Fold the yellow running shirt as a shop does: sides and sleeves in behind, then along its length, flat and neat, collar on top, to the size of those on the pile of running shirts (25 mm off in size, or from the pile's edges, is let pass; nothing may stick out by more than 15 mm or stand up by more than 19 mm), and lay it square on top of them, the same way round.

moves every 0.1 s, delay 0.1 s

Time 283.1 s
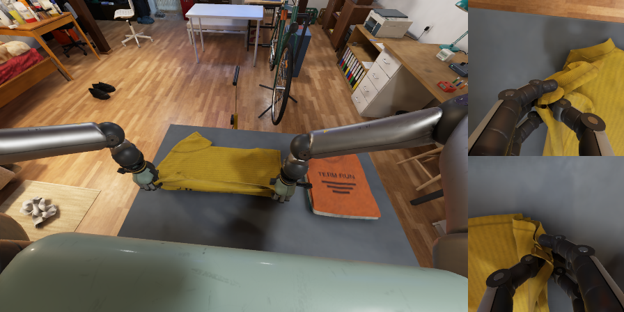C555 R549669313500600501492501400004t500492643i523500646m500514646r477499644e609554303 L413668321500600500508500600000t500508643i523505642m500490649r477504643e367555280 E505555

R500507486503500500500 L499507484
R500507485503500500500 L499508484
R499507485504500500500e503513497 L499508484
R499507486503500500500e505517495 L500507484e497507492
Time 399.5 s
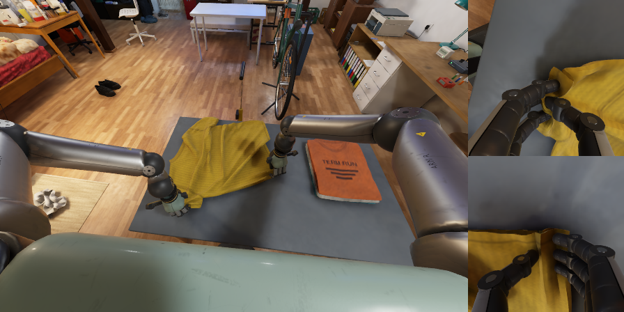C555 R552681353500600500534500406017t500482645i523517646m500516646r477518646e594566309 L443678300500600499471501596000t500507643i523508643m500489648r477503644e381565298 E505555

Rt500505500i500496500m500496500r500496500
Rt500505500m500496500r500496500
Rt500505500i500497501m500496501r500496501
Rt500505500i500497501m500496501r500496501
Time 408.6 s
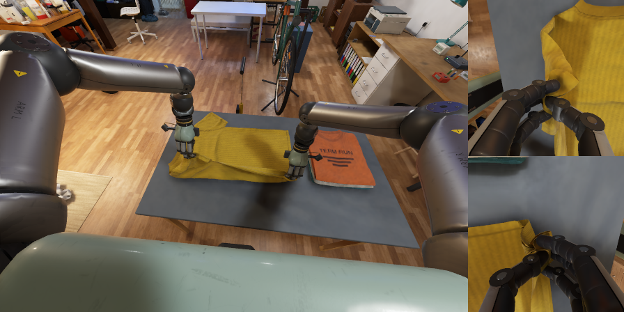C555 R568668338498595470492470405000t500494644i523497643m500512648r477497645e602560306 L452644350493595470521531593000t500507643i523508643m500489648r477504644e417538320 E505555

R501502508496500500500 L502512526497509501500
R500502507497500500500 L502512525497509502500
R500502504497500500500 L502511518498507502500
R500502503498500500500 L502509512499505501500
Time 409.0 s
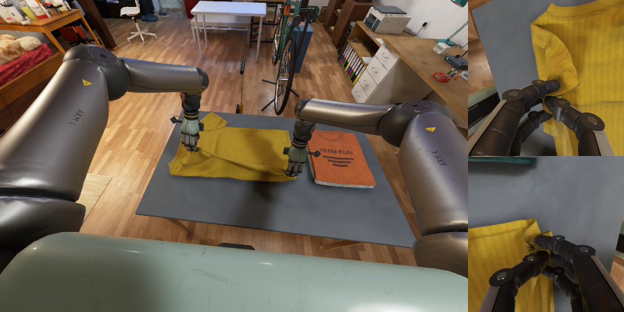C555 R568669342497593464492464407000t500495644i523497643m500512648r477497645e594562309 L452649362487593466533537587000t500506643i523508643m500489648r477504644e437545325 E505555

R500501502498500500500 L499508510499504501500r500502499
R500500502e482502506 L499507509499503501500e540540496
R500503503498500500500e477504507 L501505504500502500500e531539495
R501504505497500500500e471509507 Le516522496
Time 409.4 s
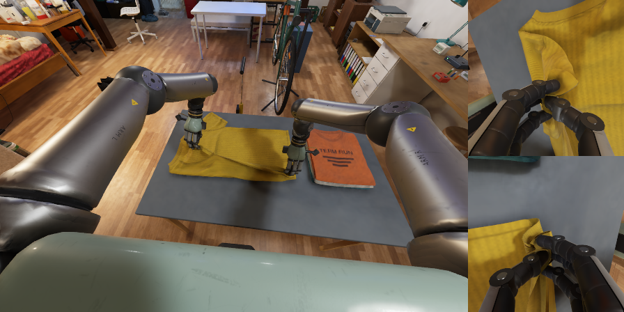C555 R568670344497592461492461408000t500495644i523497643m500512648r477497645e588563311 L452653368483592464538539584000t500506643i523508643m500489648r477504644e452556325 E505555

R500502504497500500500e473510504 L499499497
R499499500499500500500e485506503
hold
R500499497
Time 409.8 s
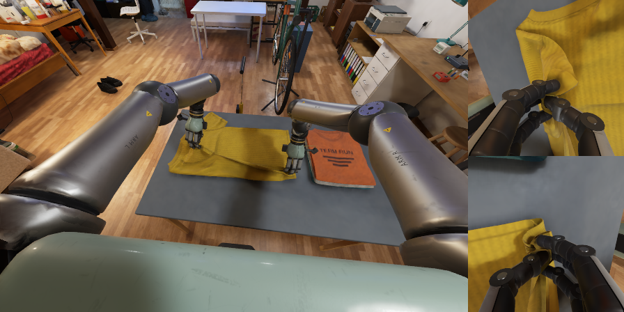C555 R569671346496590458492457410000t500495644i523497643m500513648r477497644e581565313 L453654369483592464539539583000t500506643i523508643m500489648r477504644e456561324 E505555

hold
hold
hold
R499499497
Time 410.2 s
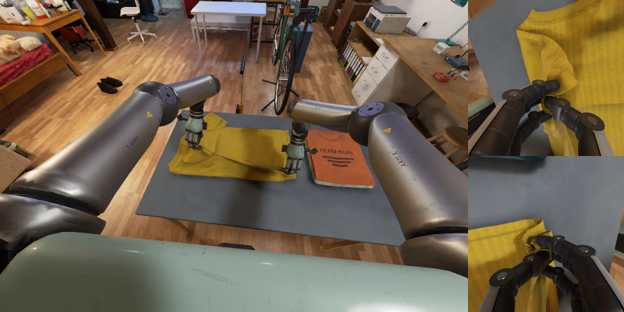C555 R568671346496590458492457410000t500495644i523497643m500513648r477497644e580565313 L453654369483592464539539583000t500506643i523508643m500489648r477504644e456561324 E505555

R499499496
hold
hold
L499499496500501500500
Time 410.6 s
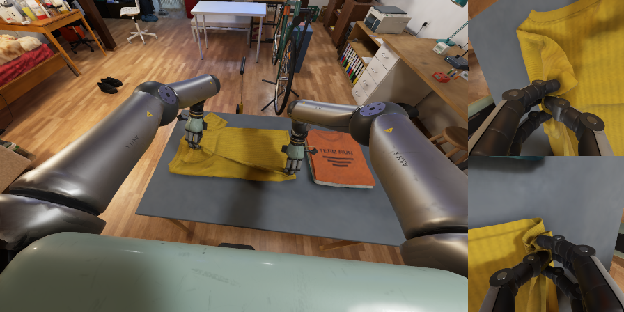C555 R568671345497591458492458410000t500495644i523497643m500513648r477497644e581565313 L453654369483592464539539583000t500506643i523508643m500489648r477504644e456561324 E505555

hold
L499499496500500500500
hold
hold
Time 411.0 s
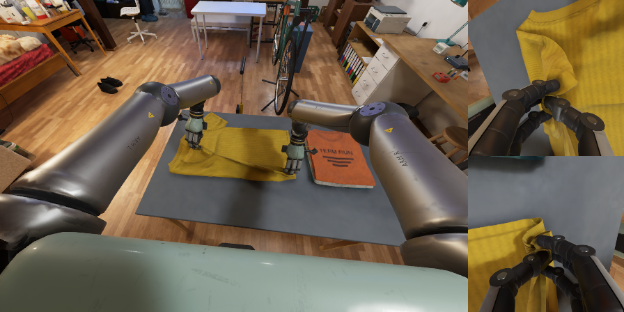C555 R568671345497591458492458410000t500495644i523497643m500513648r477497644e581565313 L453654369483592464539540583000t500506643i523508643m500489648r477504644e456561324 E505555

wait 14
R500498496 L499499494e497498501 B501500500
R500498495 L499499492e492495502 B502500500
R500499494 L498498492e491494502 B504500500
R499499493 L498499492e491494501 B505500500
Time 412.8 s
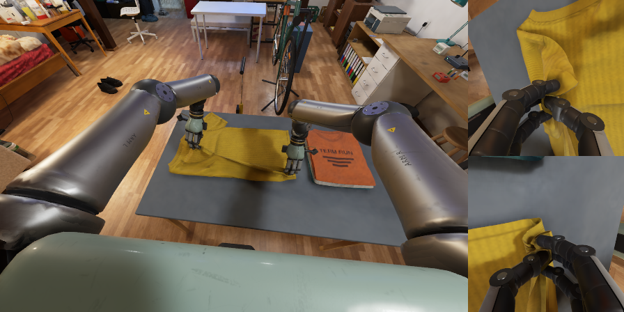C555 R568671345497591458493458410000t500495644i523497643m500513648r477497644e583564313 L453654368483592464539540583000t500506643i523508643m500489648r477504644e452558325 E505555

R499499492 L499499491 B506500500
R499499491 L499499489 B507500500
R499499490 L498498488 B509500500
R499499489 L498499487 B510500500
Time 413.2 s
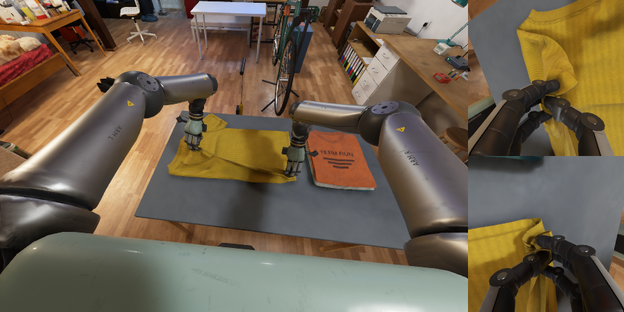C555 R568671342497591458493458410000t500495644i523497643m500513648r477497644e586564312 L453654365483592464539539583000t500506643i523508643m500489648r477504644e447555325 E505555

R499499488 L498500487 B510500500
R499499488 L499499487 B511500500
R499498486 L499498486 B512500500
R499499485 L498499485 B513500500
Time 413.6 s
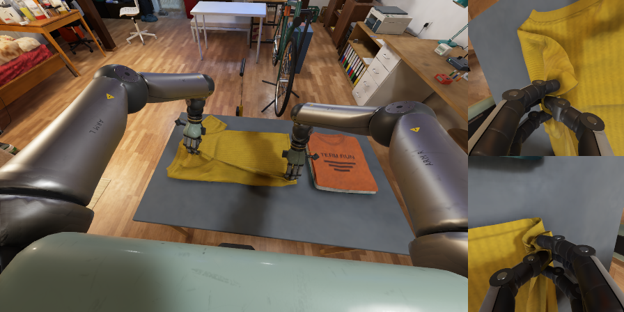C555 R568671338497591458493458410000t500495644i523497643m500513648r477497644e591563310 L452654360483592464539539583000t500506643i523508643m500489648r477504644e439552325 E505555

R499499485 L498500484 B514500500
R498499484 L498499484 B514500500
R498499484 L498499484 B515500500
R499499483 L498499483 B516500500
